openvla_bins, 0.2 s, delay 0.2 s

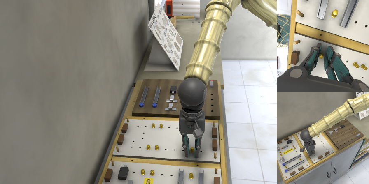R 184 196 1038, 9 85 52, -98 -2 20, 19. Base. Camera 777, -9 -85 -52

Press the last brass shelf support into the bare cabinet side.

127 119 123 128 128 128 43 128 128 128
